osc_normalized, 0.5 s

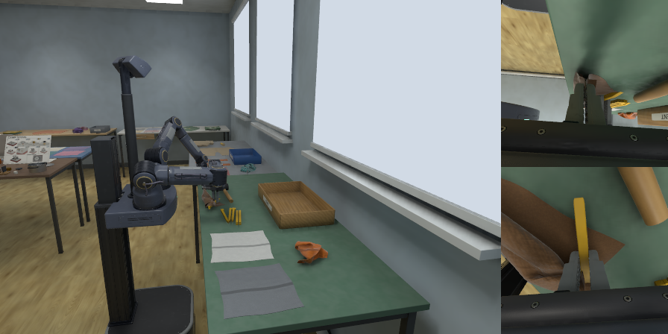R 402 138 26, 0 -1 -100, 92 -39 0, 11. L 335 330 53, 2 -75 -66, 100 2 0, 2. Base. Camera 312 -1622 688, 17 95 -25, 99 -17 0

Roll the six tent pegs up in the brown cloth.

[-0.002, -0.001, -0.034, 0.013, 0.001, 0.000, 1.00, 0.000, 0.000, 0.000, 0.000, 0.000, 0.000, 1.00, 0.000, 0.000, 0.000]
